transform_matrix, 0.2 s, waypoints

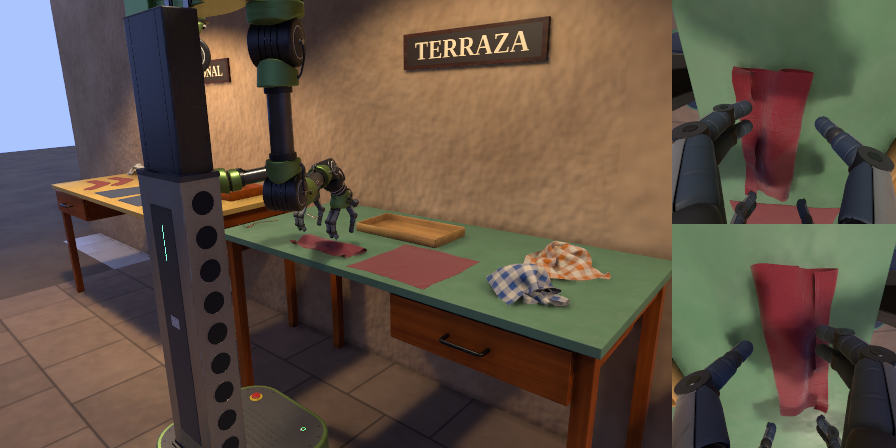R 445 -62 869, 0 -1 -100, -100 0 0, 68, tips 0 -43 146, 12 42 147, -12 42 147. L 440 101 869, 0 0 -100, 100 2 0, 68, tips 0 43 145, 12 -42 147, -12 -42 147. Base. Camera -744 -1258 1355, 67 69 -26, 71 -70 -4
right matrix: -0.002 -1.000 0.000 0.445 -1.000 0.002 -0.005 -0.062 0.005 0.000 -1.000 0.869; gripper: 0.068; thumb: 0.000 -0.043 0.146; index: 0.012 0.042 0.147; middle: -0.012 0.042 0.147
left matrix: -0.018 1.000 -0.002 0.440 1.000 0.018 0.004 0.101 0.004 -0.002 -1.000 0.869; gripper: 0.068; thumb: 0.000 0.043 0.145; index: 0.012 -0.042 0.147; middle: -0.012 -0.042 0.147
base: 0.000 0.000 0.000

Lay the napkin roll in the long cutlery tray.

right matrix: -0.006 -1.000 0.003 0.449 -1.000 0.006 -0.005 -0.060 0.005 -0.003 -1.000 0.835; gripper: 0.069; thumb: 0.000 -0.043 0.145; middle: -0.012 0.043 0.147
left matrix: -0.026 1.000 0.000 0.445 1.000 0.026 0.003 0.099 0.003 0.000 -1.000 0.835; gripper: 0.069; thumb: 0.000 0.044 0.145; index: 0.012 -0.043 0.147; middle: -0.012 -0.043 0.147
base: 0.000 -0.001 -0.001
